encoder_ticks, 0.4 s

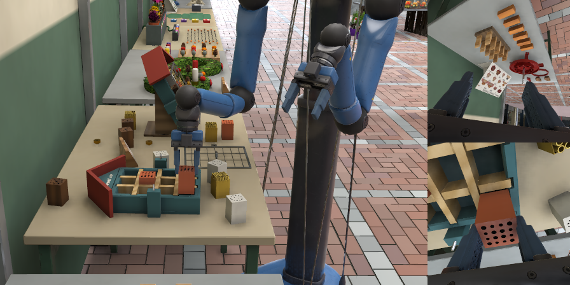R joints 7 3 108 9 -98 -33, 493 -232 132, 23 12 -97, -47 88 0, 48. L joints -10 18 135 0 -109 0, 555 132 405, 69 -12 -71, 17 99 0, 72. Torso joints 805. Base. Camera 1761 509 797, -83 -43 -36, -46 89 2
2127,2079,3279,2148,929,1676,48,1934,2257,3585,2046,812,2050,72,805,0,0,2048

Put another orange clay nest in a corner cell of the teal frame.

2128,2067,3218,2147,1001,1664,38,1934,2257,3585,2046,812,2050,72,805,0,0,2048
